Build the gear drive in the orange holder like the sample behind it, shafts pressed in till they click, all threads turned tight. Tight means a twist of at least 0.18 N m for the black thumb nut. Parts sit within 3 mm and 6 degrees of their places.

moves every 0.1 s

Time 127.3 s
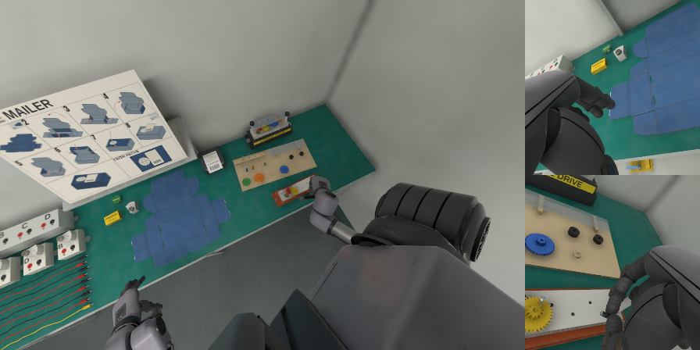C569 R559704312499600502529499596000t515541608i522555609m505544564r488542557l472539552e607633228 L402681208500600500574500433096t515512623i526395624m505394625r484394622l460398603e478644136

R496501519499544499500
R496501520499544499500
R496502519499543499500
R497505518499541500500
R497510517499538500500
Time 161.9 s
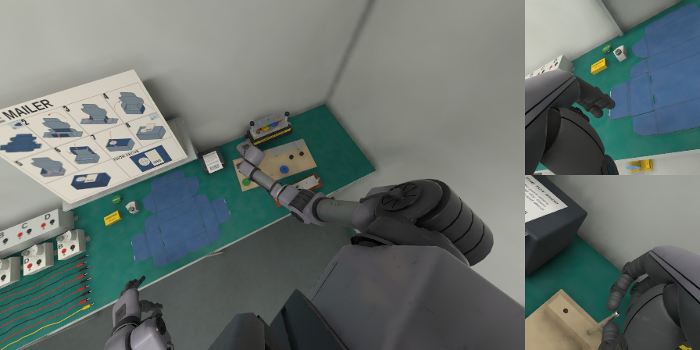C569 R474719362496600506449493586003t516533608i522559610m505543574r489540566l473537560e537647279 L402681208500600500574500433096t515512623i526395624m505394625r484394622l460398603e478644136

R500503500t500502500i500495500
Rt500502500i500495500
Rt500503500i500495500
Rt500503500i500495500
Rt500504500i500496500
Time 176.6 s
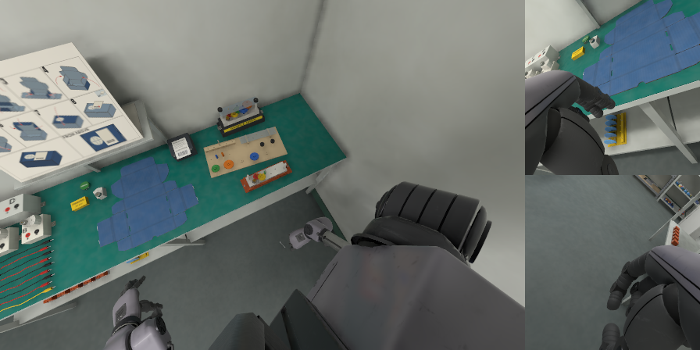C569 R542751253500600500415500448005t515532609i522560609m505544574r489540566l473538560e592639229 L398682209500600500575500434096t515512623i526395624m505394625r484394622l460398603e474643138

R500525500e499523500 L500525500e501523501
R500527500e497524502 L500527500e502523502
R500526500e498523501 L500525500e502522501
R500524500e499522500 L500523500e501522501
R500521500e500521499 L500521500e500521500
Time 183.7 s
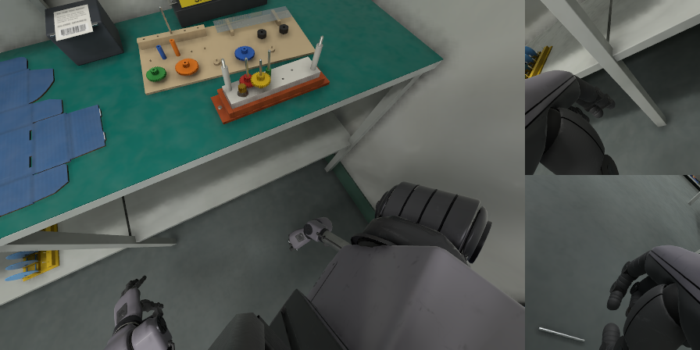C569 R544752249500600500414500450005t515532609i522560609m505544574r489540566l473538560e593640225 L399683209500600500573500432096t515512623i526395624m505394625r484394622l460398603e474644135

R500508500e502510497 L500508500e498511498
hold
hold
hold
hold
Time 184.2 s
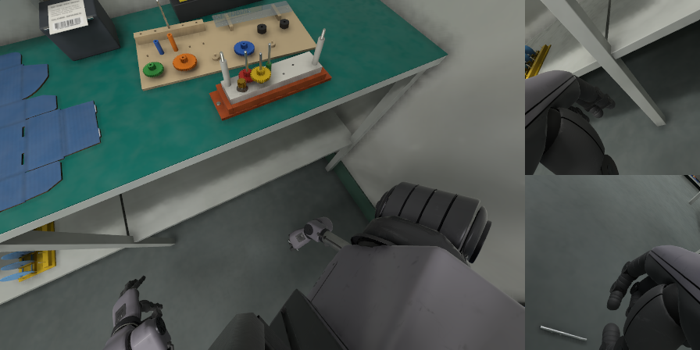C568 R545748251500600500414500449005t515532609i522560609m505544574r489540566l473538560e595637227 L400680210500600500574500433096t515512623i526395624m505394625r484394622l460398603e475642137

hold
R498509500t500498500i500503501
R496518500
R491531500501499500500i500502500
R489538500
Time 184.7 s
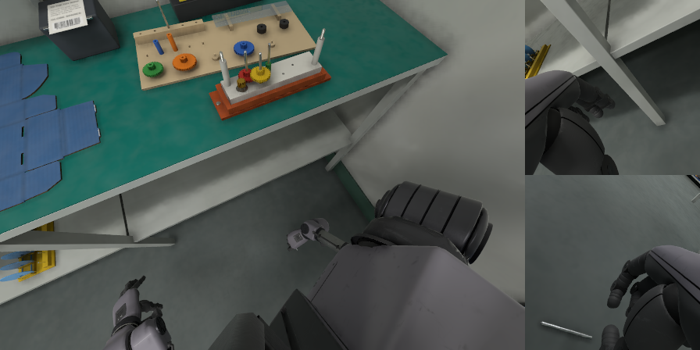C568 R543755251500600500414500449008t515530609i522563610m505544574r489540566l473538560e590641230 L400680210500600500574500433096t515512623i526395624m505394625r484394622l460398603e475642137

R490537500
R495530500 L499500500
R499526500
R501525500
R501523501500500499500
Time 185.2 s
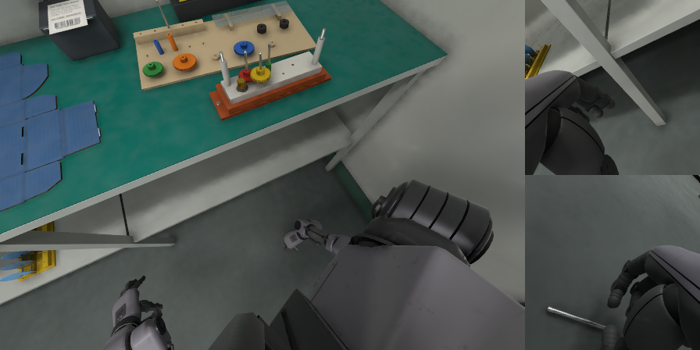C568 R541772251500600500414500448008t515530609i522563609m505544574r489540566l473538560e577648242 L400680210500600500574500433096t515512623i526395624m505394625r484394622l460398603e475642137

R499518501
R499511500
hold
hold
hold
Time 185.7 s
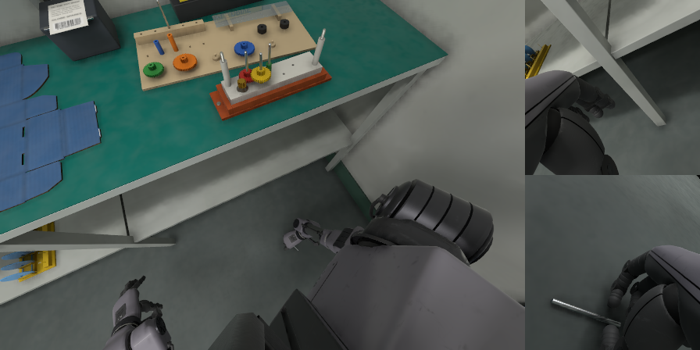C568 R541776251501600500414501448008t515530609i522563609m505544574r489540566l473538560e571650248 L400680210500600500574500433096t515512623i526395624m505394625r484394622l460398603e475642137

hold
R499500501
hold
R499500501
hold
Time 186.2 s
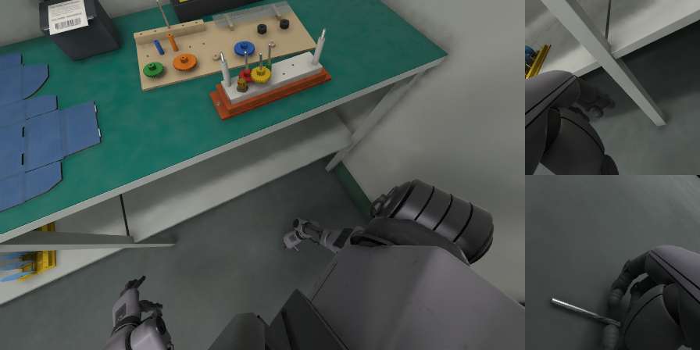C568 R540776252501600500414501448008t515530609i522563609m505544574r489540566l473538560e571650248 L400680210500600500574500433096t515512623i526395624m505394625r484394622l460398603e475642137

hold
hold
R500502500
R500503499
R500503500
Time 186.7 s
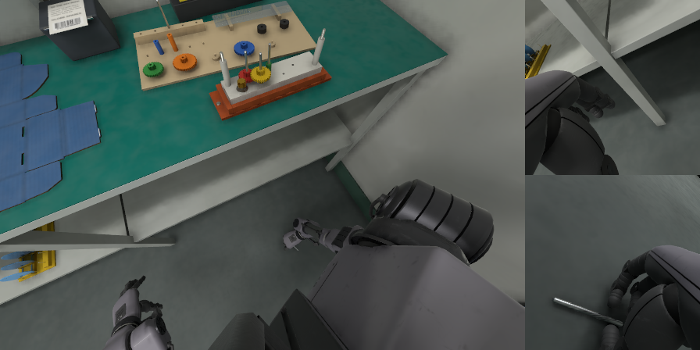C568 R540777251501600501414501448008t515530609i522563609m505544574r489540566l473538560e570650249 L400680210500600500574500433096t515512623i526395624m505394625r484394622l460398603e475642137

R500503500
R500503500
R500500500
hold
Rt501499501i500500501
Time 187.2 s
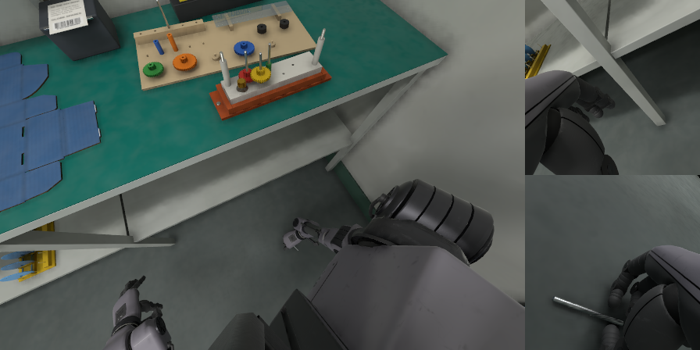C568 R540777252501600500414501448009t515530608i522563609m505544574r489540566l473538560e570650250 L400680210500600500574500433096t515512623i526395624m505394625r484394622l460398603e475642137

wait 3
Rt500501500i500499500
Rt500505500i500496500
Ri500495500
Ri500495500
Rt500503500i500495500
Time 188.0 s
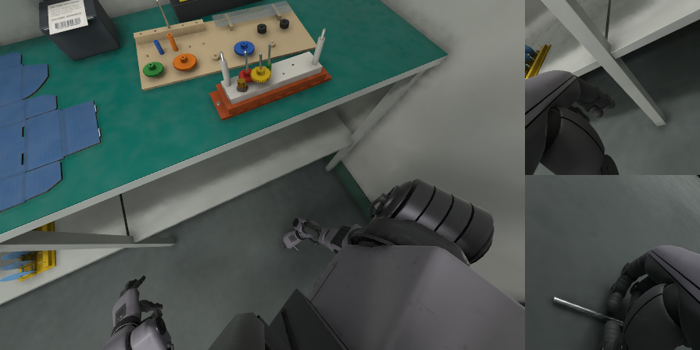C568 R540777252501600500414501448002t516534608i522558610m505544574r489540566l473538560e570650250 L400680210500600500574500433096t515512623i526395624m505394625r484394622l460398603e475642137

Ri500495500
Rt500503500i500495500
Rt500503500i500495500
Rt500504500i500496500
R499501499t500504500
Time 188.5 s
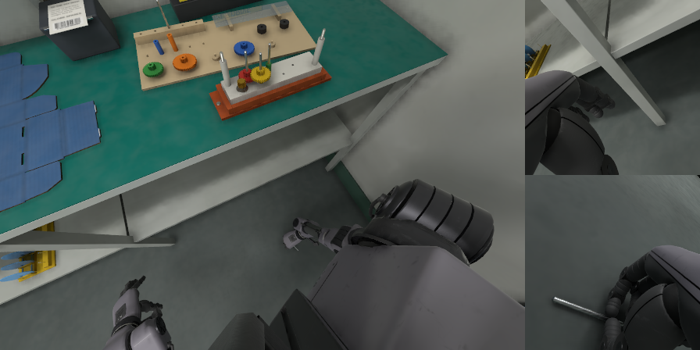C568 R540777252501600500414501448000t516537609i521552610m505544574r489540566l473538560e570650250 L400680210500600500574500433096t515512623i526395624m505394625r484394622l460398603e475642137

Rt500500499i500499499
Rt501503498i500497497m500500498r500500499l500500498
R499500500i500496497m500500497r500500497
Rm500500497l500500497
Rt501504499i500496498m500500497r500500497
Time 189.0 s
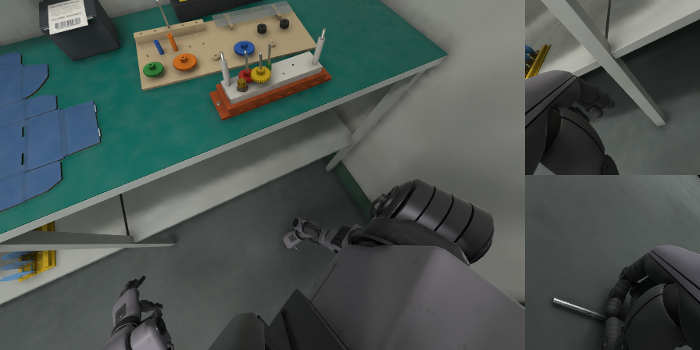C568 R540777252501600500414501448000t516537608i521551609m505544571r489540563l473538557e570650250 L400680210500600500574500433096t515512623i526395624m505394625r484394622l460398603e475642137

Ri500495498m500500497r500500497l500500498
R500500500m500500497l500500498
Rm500500497r500500497l500500498
R500497500
R500493500t501505498m500500497r500501497l500501498
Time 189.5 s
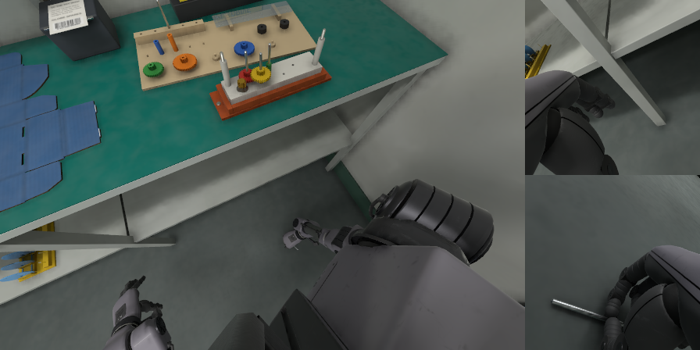C568 R540776252501600500414501448000t516538608i521551610m505544567r489540559l473538554e570650249 L400680210500600500574500433096t515512623i526395624m505394625r484394622l460398603e475642137

R501490499
R501487499i500495497m500500497r500501498l500501498
R500477499
R500466500
R500458500m500501499r500501499l500501499
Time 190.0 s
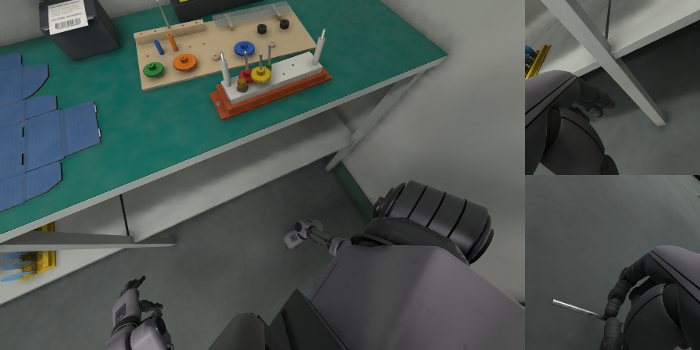C568 R540765252501600500414501448000t516538608i521551610m505544564r488541557l473539552e580646238 L400680210500600500574500433096t515512623i526395624m505394625r484394622l460398603e475642137

R501455500
R501462500
R500471500
R499483501
hold
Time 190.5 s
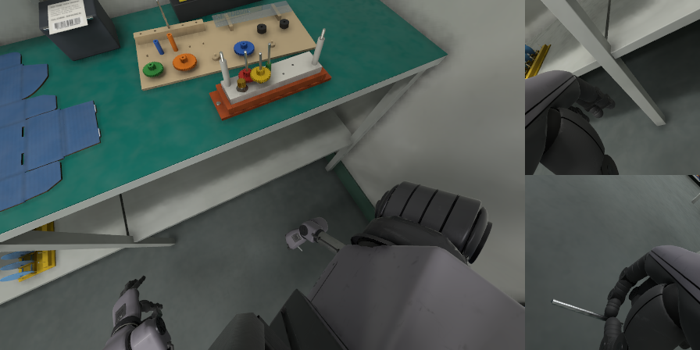C568 R540750252501600501414501448000t516538608i521551610m505545563r488542556l472540551e590639226 L400680210500600500574500433096t515512623i526395624m505394625r484394622l460398603e475642137

hold
hold
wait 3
R500501499
hold
hold
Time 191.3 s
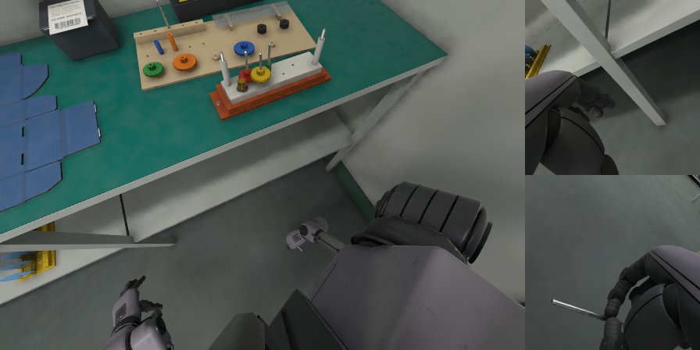C568 R540750251501600500414501448000t516538608i521551610m505545563r488542556l472540551e590639226 L400680210500600500574500433096t515512623i526395624m505394625r484394622l460398603e475642137

hold
R500499500 L500499500
R500497500 L500497500
R500494500e501494501 L500494500e500494500
R500491500e500490502 L500491500e501490501
R500488500e500486502 L500488500e501486501
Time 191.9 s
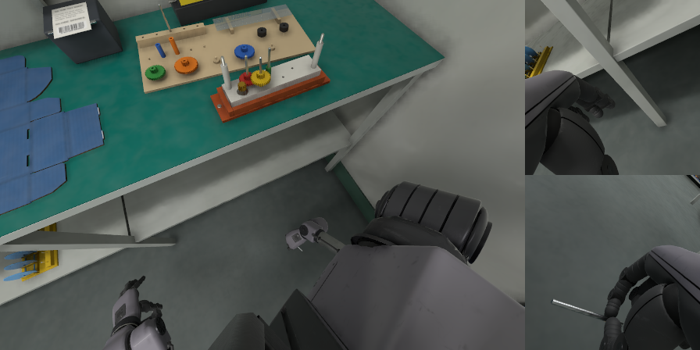C569 R540751249501600500414501449000t516538608i521551610m505545563r488542556l472540551e589641224 L399681208500600500573500432096t515512623i526395624m505394625r484394622l460398603e474644135

R500485500e500484501 L500485500e500484500
R500481500e501481501 L500481500e500481500
R500477500e501478500 L500477500e500478500
R500475500e502477499 L500475500e499477499
R500472500e503475498 L500472500e497476498
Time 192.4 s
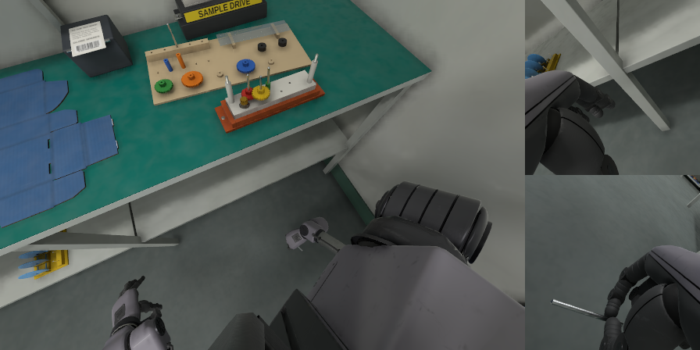C569 R543751251501600500414501448000t516538608i521551610m505545563r488542556l472540551e593643225 L402681210500600500574500433096t515512623i526395624m505394625r484394622l460398603e477646136

R500475500e502477499 L500475500e498477499
R500478500e501478500 L500478500e499478500
R500478500e500478501 L500478500e500478500
R500478500e500478501 L500478500e500478500
R500478500e500478501 L500478500e500478500
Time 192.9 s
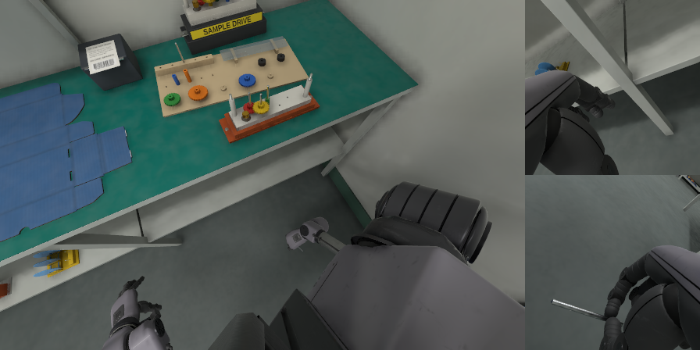C568 R541743253501600500415501448000t516538608i521551610m505545563r488542556l472540551e592635227 L401673212500600500574500433096t515512623i526395624m505394625r484394622l460398603e475638138

R500478500e500479501 L500478500e500478500
R500477500e501478501 L500477500e500478500
R500478500e500478501 L500478500e500478500
R500478500e500478501 L500478500e500478500
R500479500e500479501 L500479500e500478500
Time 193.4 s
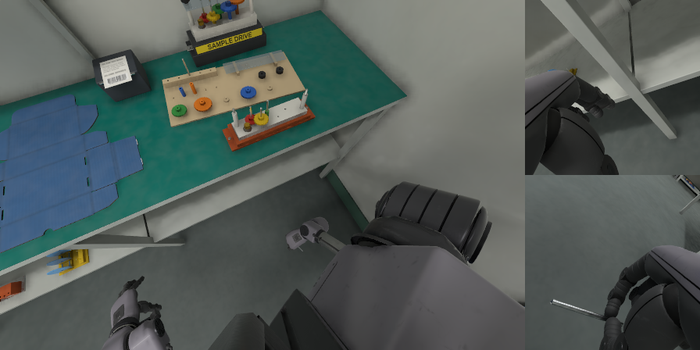C569 R541751250501600500414501448000t516538608i521551610m505545563r488542556l472540551e591643223 L400681209500600500574500432096t515512623i526395624m505394625r484394622l460398603e474646135

R500479500e500479501 L500479500e500479500
R500480500e500479501 L500480500e500479500
R500479500e500479501 L500479500e500479501
R500477500e501478500 L500478500e500478500
R500477500e501478501 L500477500e500478500
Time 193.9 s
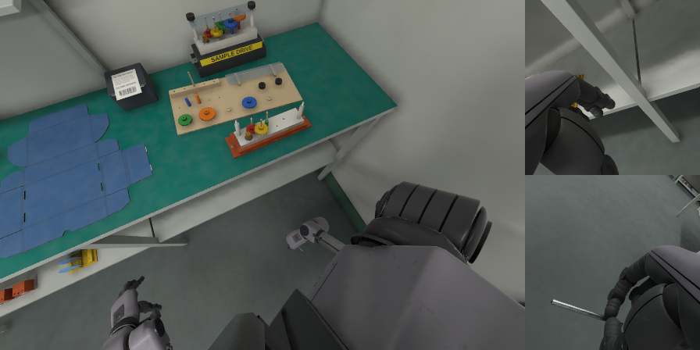C568 R542749253501600500415501447000t516538608i521551610m505545563r488542556l472540551e593639228 L402679210500600500575500433096t515512623i526395624m505394625r484394622l460398603e477642137

R500479500e500478501 L500478500e500478500
R500479500e500479502 L500479500e500478500
R499479500t500504498i499494496r500501500l500501499e500479501 L500480500e500479500
R499479500e500479501 L500480500e500479500
R500477500e500478500 L500477500e500478500
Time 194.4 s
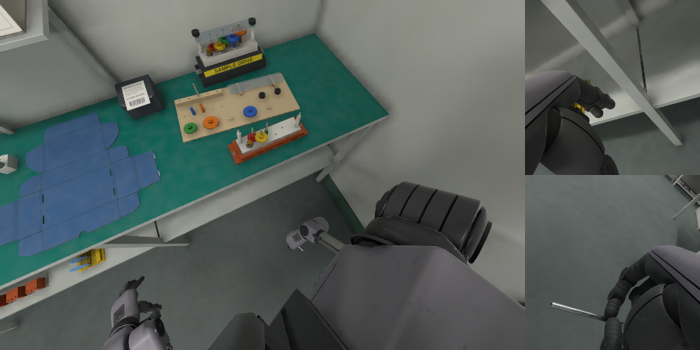C569 R542746256501600500415501447000t515538608i521551610m505545563r488543556l472541551e593638230 L403676213500600500575500433096t515512623i526395624m505394625r484394622l460398603e478641140

R500479500e501478501 L500478500e500478500
R500477500e501477501 L500476500e499477500
R500477500e501478501 L500477500e500478500
R500478500e501478501 L500478500e500478500
R500479500e500478501 L500479500e500478500
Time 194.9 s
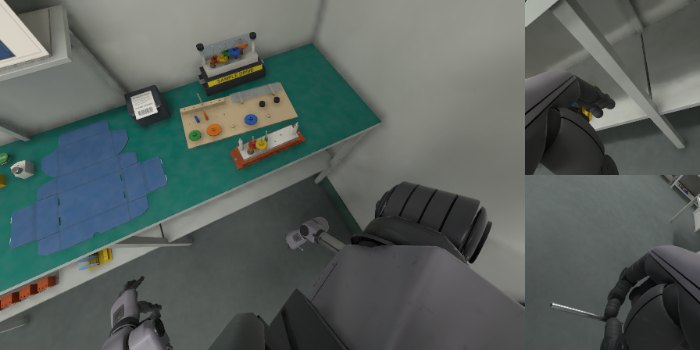C568 R541748251501600500415501448000t515538608i521551610m505545563r488543556l472541550e592639225 L401678209500600500574500433096t515512623i526395624m505394625r484394622l460398603e475642136

R500478500e500478501 L500479500e500478500
R500478500e500478501 L500478500e500478500
R500477500e501478500 L500477500e500478500
R500478500e500478501 L500478500e500478500
R500479500e500479501 L500479500e500479500
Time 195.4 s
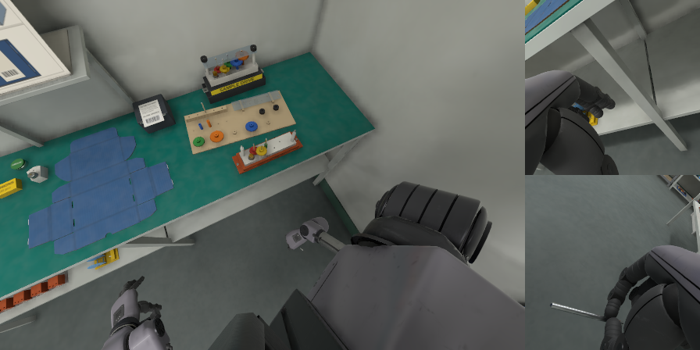C569 R540748249501600500414501449000t515538608i521551610m505545563r488543556l472541550e591640223 L399678208500600500574500432096t515512623i526395624m505394625r484394622l460398603e474643134

R500479500e500478501 L500478500e500478500
R500478500e500478501 L500478500e500478500
R500477500e500478501 L500478500e500478500
R500477500e501478500 L500478500e500478500
R500479500e500479501 L500479500e500479500
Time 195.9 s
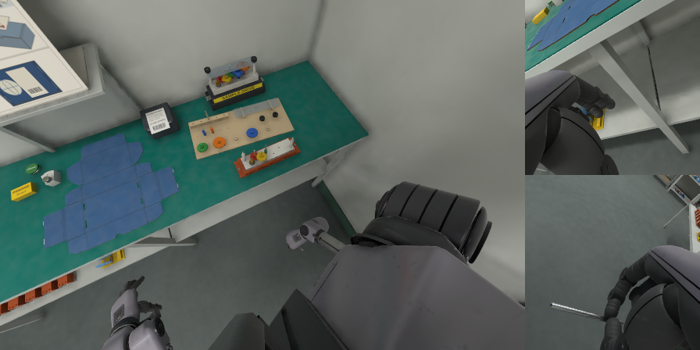C568 R540746253501600500415501448000t515538608i521551610m505545563r488543556l472541550e591638227 L400676211500600500574500433096t515512623i526395624m505394625r484394622l460398603e475641137

R500482500e499480502 L500481500e501479501
R500485500e497481504 L500485500e503480503
R500488500e498485503 L500488500e502485502
R500492500e500491502 L500492500e501491501
R500495499 L500496500
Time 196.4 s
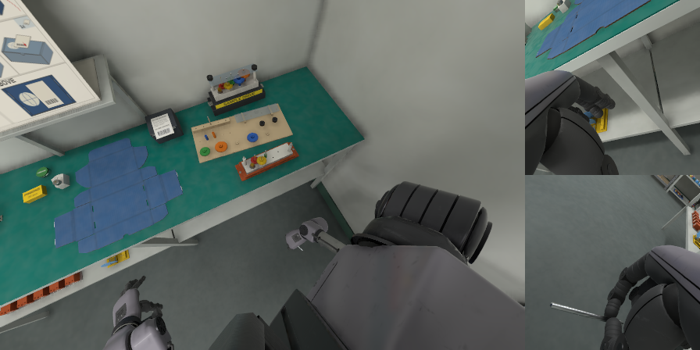C569 R541752249500600500414501448000t515538608i521551610m505545563r488543556l472541550e590642224 L400682208500600500574500432096t515512623i526395624m505394625r484394622l460398603e475644135

hold
L500499500
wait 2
R500500500
R500499500 L500498500
R500495501e501495502 L500495500e500495500
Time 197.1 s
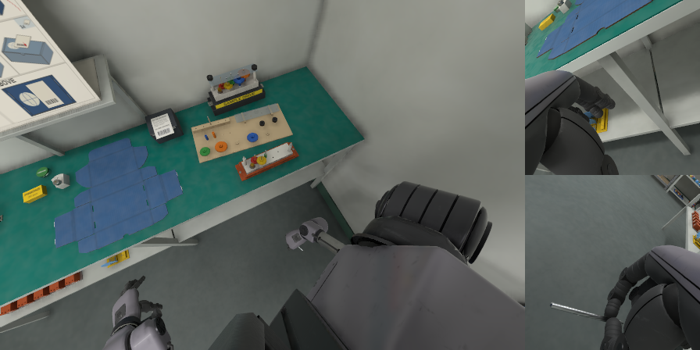C569 R541752249501600500414501448000t515538608i521551610m505545563r488543556l472541550e591641224 L400682208500600500574500433096t515512623i526395624m505394625r484394622l460398603e475644135

R500489500e501489502 L500490500e501489501
R500484500e500483502 L500484500e501483501
R500480500e500480501 L500479500e500480500
R500475500e502477499 L500475500e498477499
R500471500e503475498 L500472500e497476498
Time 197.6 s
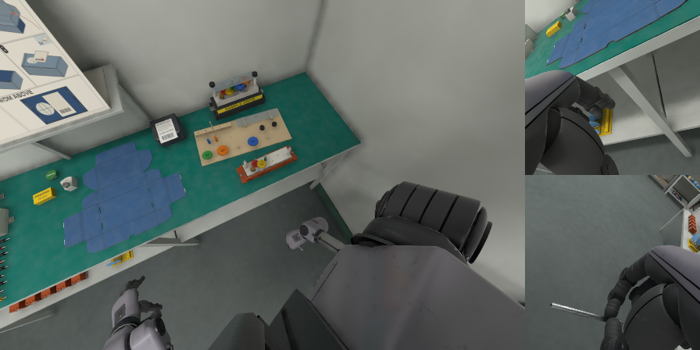C568 R541749251501600500415501448000t515538608i521551610m505545563r488543556l472541550e591640226 L401679208500600500574500433096t515512623i526395624m505394625r484394622l460398603e476643135

R500473500e502476498 L500473500e498477498
R500477500e501478500 L500476500e499478499
R500480500e500479501 L500479500e500479500
R500479500e500479501 L500479500e500478500
R500478500e501478501 L500479500e500479500
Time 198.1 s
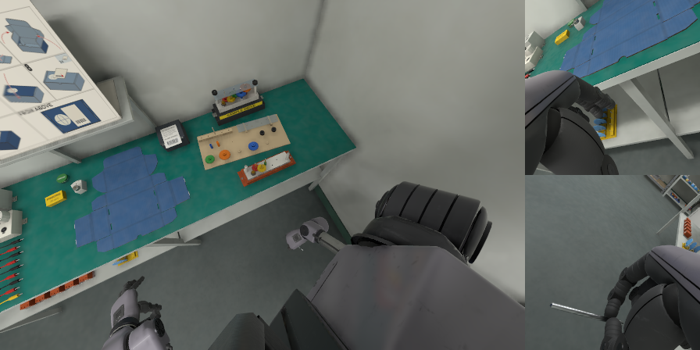C568 R544749250501600500414501449000t515538608i521551610m505545563r488543556l472541550e595640224 L403679210500600500573500432096t515512623i526395624m505394625r484394622l460398603e477643136

R500478500t502504499i500494495e500478501 L500479500e500478501
R500477500e500477501 L500477500e500477500
R499478500e500478501 L500478500e500478500
R499477500e501478500 L500477500e499478500
R500479500e500479501 L500479500e500479500
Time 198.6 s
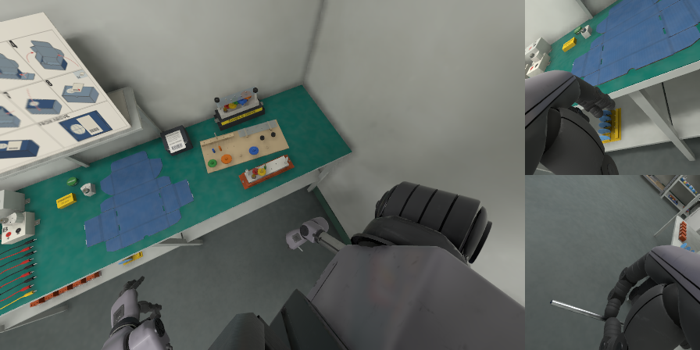C569 R537747252500600500415501447000t516537608i521551610m505545563r488543556l472541550e588639226 L397677209500600500575500433096t515512623i526395624m505394625r484394622l460398603e473642136

R500479500e501478501 L500478500e500478500
R500479500e500478501 L500479500e500478501
R500478500e501478501 L500478500e500478500
R500477500e501478501 L500477500e500478500
R500478500e501478501 L500478500e500478500
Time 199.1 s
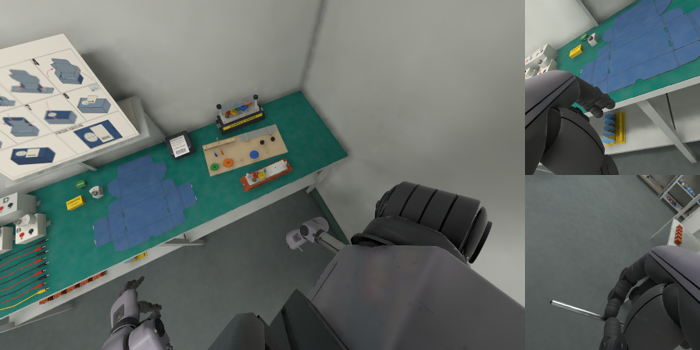C569 R541749246501600500415501448000t516537608i521551610m505545563r488543556l472541550e592640220 L401679203500600500574500433096t515512623i526395624m505394625r484394622l460398603e476643130

R500479500e500478501 L500479500e500478500
R500479500e500478501 L500479500e501478501
R500481500e499480503 L500482500e502479502
R500485500e498483504 L500486500e503482502
R500492500e499490503 L500492500e502489502
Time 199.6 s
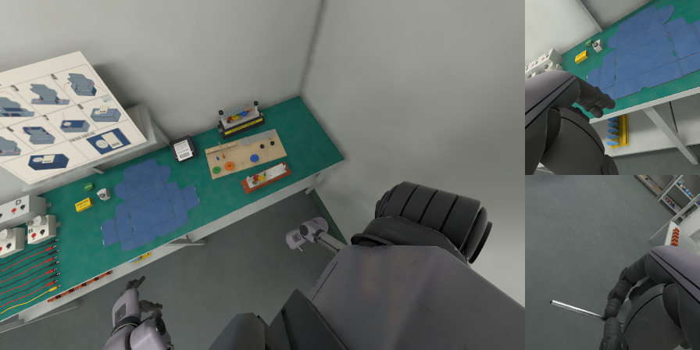C568 R540750254500600500414501449000t516537608i521551610m505545563r488543556l472541550e590639229 L399680214500600500573500432096t515512623i526395624m505394625r484394622l460398603e474642140

hold
hold
R501491504
R503481509
R505468516499500501500
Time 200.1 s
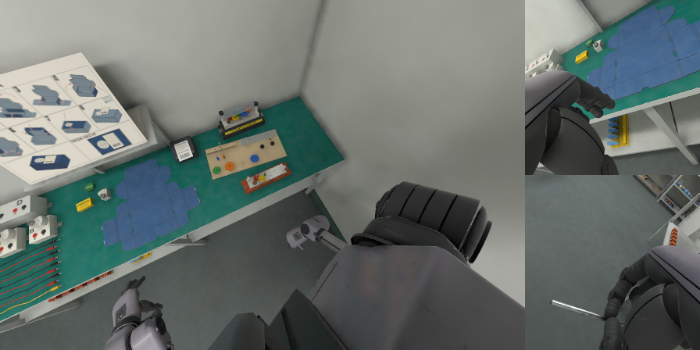C569 R541745252501600500414501448000t516537608i521551610m505545563r488543556l472541550e592638224 L400680208500600500574500432096t515512623i526395624m505394625r484394622l460398603e475642135

R507458522
R508453528
R508454531500502500500
R508461531500508500500
R507469529500514500500
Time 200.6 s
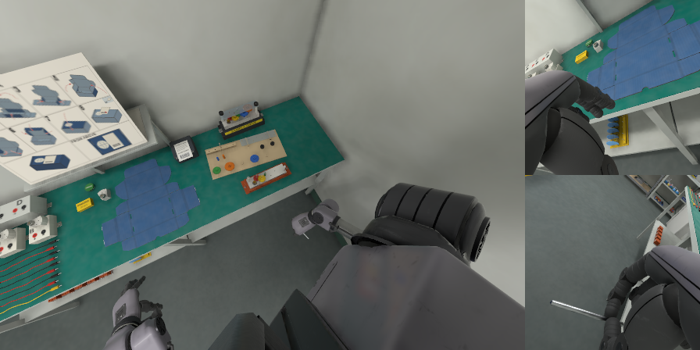C569 R544725265500600500412500452000t516537608i521551610m505545563r488543556l472541550e608631230 L400680208500600500574500432096t515512623i526395624m505394625r484394622l460398603e475642135

R507475528500518500500
R507478529500519500500
R508479531500520500500
R508479532500520500500
R508479531500520500500
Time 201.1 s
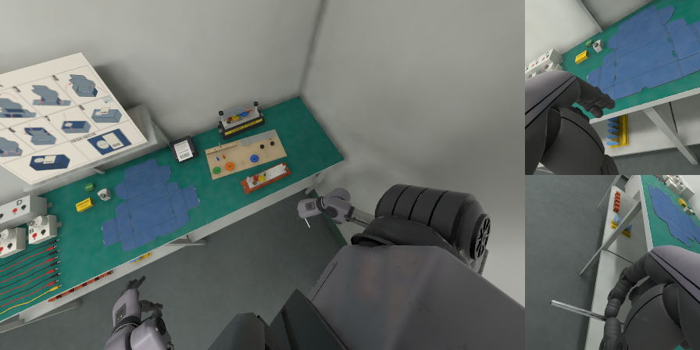C569 R549712281500600499401500487000t516537608i521551610m505545563r488543556l472541550e622622241 L400680208500600500574500432096t515512623i526395624m505394625r484394622l460398603e475642135

R508479531500520500500
R507481530501519500500
R506484528501519500500
R505487526500520500500
R504489524500520500500
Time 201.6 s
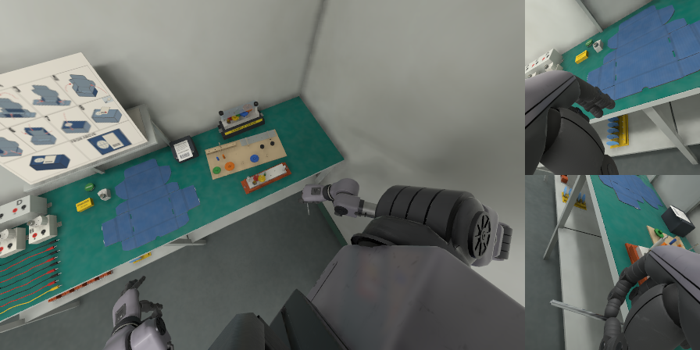C569 R552703296500600499402500522000t516537608i521551610m505545563r488543556l472541550e631613252 L400680208500600500574500432096t515512623i526395624m505394625r484394622l460398603e475642135

R504491523501520500500
R504493521501520500500
R503494520501520500500
R503494519501520499500
R502495519501520499500
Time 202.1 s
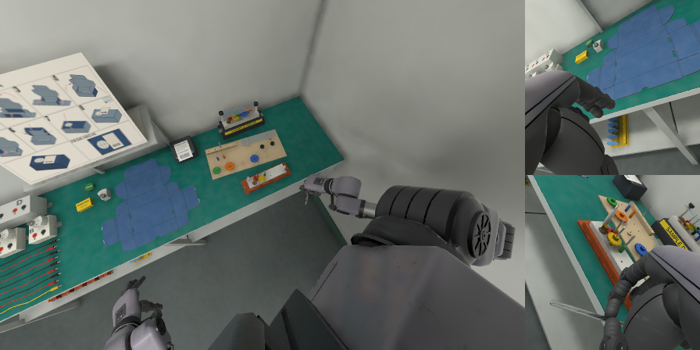C569 R553700306500600499416500554000t516537608i521551610m505545563r488543556l472541550e631612252 L400680208500600500574500432096t515512623i526395624m505394625r484394622l460398603e475642135

R502496519500520500500
R502496518500520500500
R502496517500519500500
R502497516501519500500
R501498516501519500500
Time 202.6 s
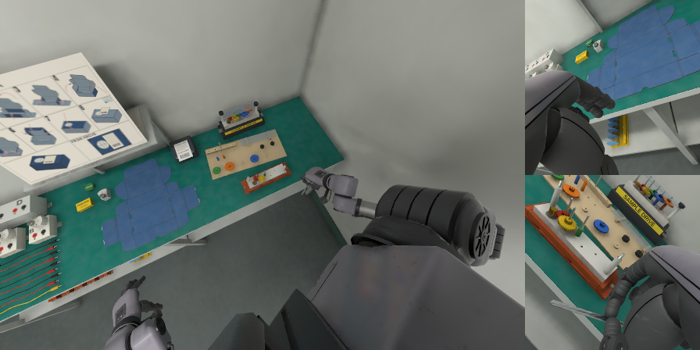C569 R554698315499600500439500579000t516537608i521551610m505545563r488543556l472541550e629615252 L400680208500600500574500432096t515512623i526395624m505394625r484394622l460398603e475642135

R501498513500515499500
R500498508500510499500
R501499504
hold
hold
hold
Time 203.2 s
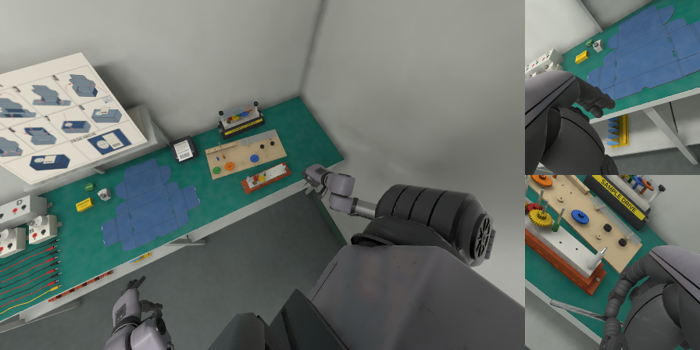C569 R555697318500600500449500586000t516537608i521551610m505545563r488543556l472541550e627618252 L400680208500600500574500432096t515512623i526395624m505394625r484394622l460398603e475642135

B503501500
B513505500
B527510500
B542515500
B552519501
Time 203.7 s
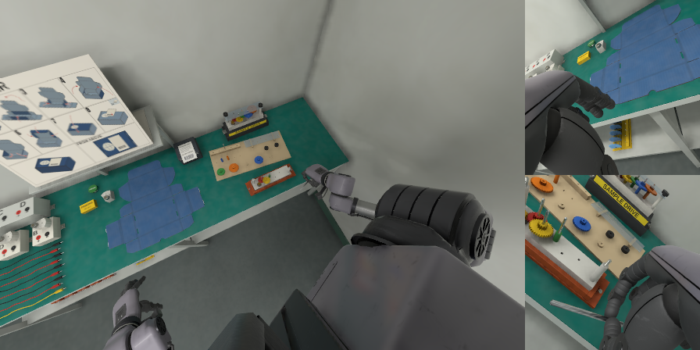C569 R554698322500600500448500585000t516537608i521551610m505545563r488543556l472541550e627618256 L400680210500600500574500433096t515512623i526395624m505394625r484394622l460398603e475642138

B557521501
R499500500 B558521500
B555520500
B547517500
Rt500504499 B536513501
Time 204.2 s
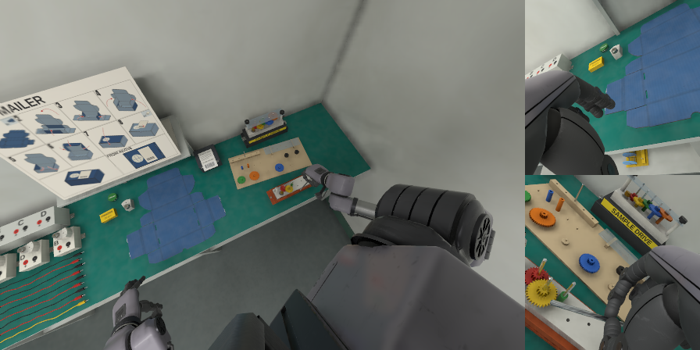C569 R556696322500600500448500586000t516537608i521551610m505545563r488543556l472541550e630617256 L402679212500600500574500433096t515512623i526395624m505394625r484394622l460398603e478641138

B521507500
hold
hold
hold
R500500500500500501500
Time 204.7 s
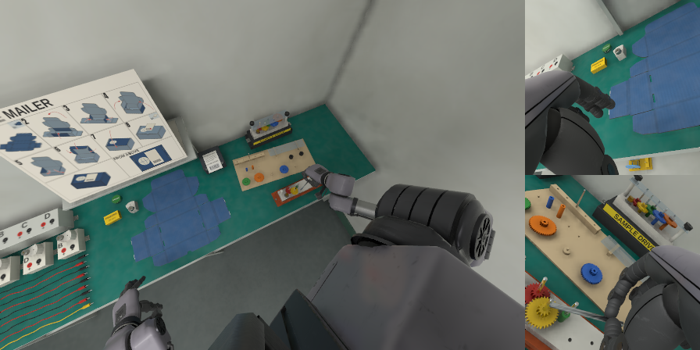C569 R556699320500600500448500585000t515537608i521551610m505545563r488543556l472541550e629620254 L402682208500600500574500433096t515512623i526395624m505394625r484394622l460398603e478644135

hold
hold
R500500500
hold
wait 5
R501500500500505500500
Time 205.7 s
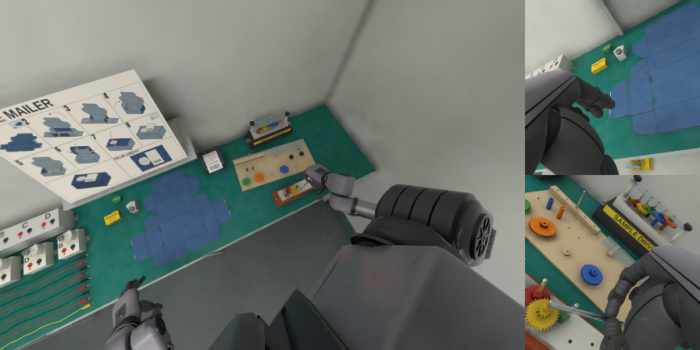C569 R556699320499600500448500585000t515537608i521551610m505545563r488543556l472541550e629619254 L402682208500600500574500433096t515512623i526395624m505394625r484394622l460398603e478644135

R503501499500512500500
R504502498500520500500
R505503497500526500500
R506503497500531500500
R507503497500533499500
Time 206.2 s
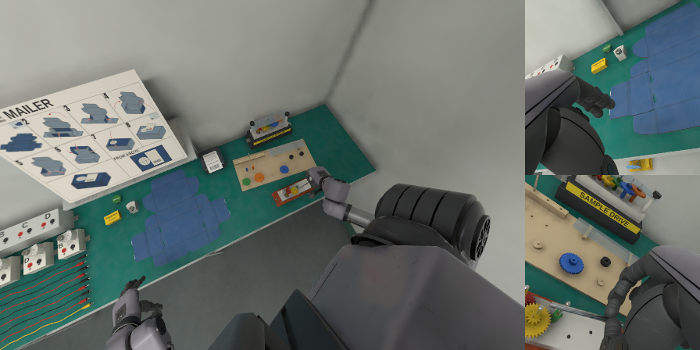C569 R558700319499600500476500597000t515537608i521551610m505545563r488543556l472541550e622626243 L402682208500600500574500433096t515512623i526395624m505394625r484394622l460398603e478644135

R507502497500533499500
R507502497500533500500
R507503497500533500500
R507504497500533499500
R507503497500532499500
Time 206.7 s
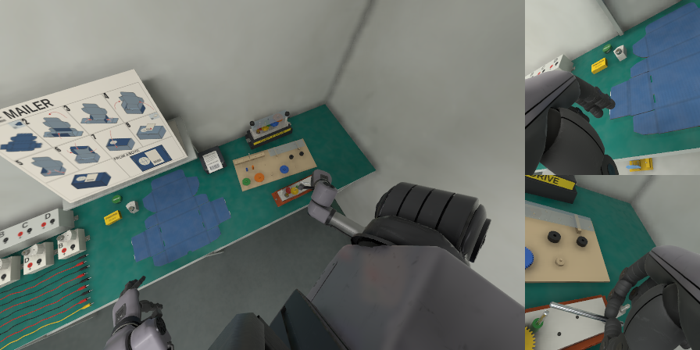C569 R562701317499600500539500592000t515537608i521551610m505545563r488543556l472541550e607636235 L402682208500600500574500433096t515512623i526395624m505394625r484394622l460398603e478644135

R507503498500533499500
R507503498499533499500
R507503498499533499500
R507504497499533499500
R506505497500532500500
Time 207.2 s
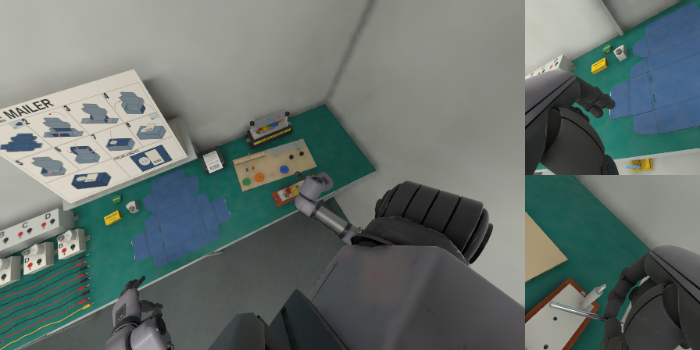C569 R565703316500600500584500554000t515537608i521551610m505545563r488543556l472541550e596644239 L402682208500600500574500433096t515512623i526395624m505394625r484394622l460398603e478644135

R506510498500529500500
R506518499499525499500
R504533499499515499500
R502545500
R501542499500501500500
